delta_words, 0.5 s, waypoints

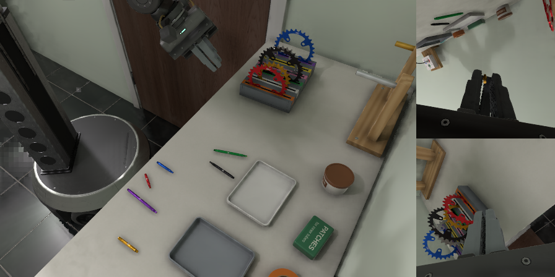R 0 447 584, 63 76 -18, -76 56 -31, 3. L -3 457 610, 48 17 -86, 76 -57 31, 13. Camera 594, -2 78 63, 100 3 0

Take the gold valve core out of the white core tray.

R right 0 close 3 L near 1 tipaway 0 close 13
